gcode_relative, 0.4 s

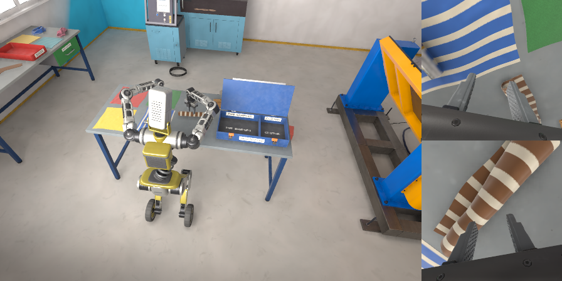R 512 -118 63, 1 0 -100, -50 -87 0, 46. L 503 98 123, 0 -17 -99, 81 -57 10, 50. Base. Camera -1032 -460 1386, 68 7 -73, 13 -99 2

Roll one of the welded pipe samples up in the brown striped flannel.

T1 G91 G1 X-2.3 Y-0.8 Z-1.9
